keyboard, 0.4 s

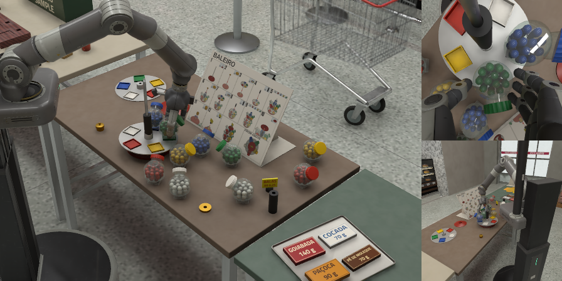R -166 1397 2080, -19 98 0, 12 2 99, 86, tips 0 -54 176, 30 54 179, 0 55 178, -30 48 178. Base. Camera 1493, -1 58 82, 100 1 0

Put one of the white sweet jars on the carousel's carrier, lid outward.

> r3 x1 middle 0 -2 0
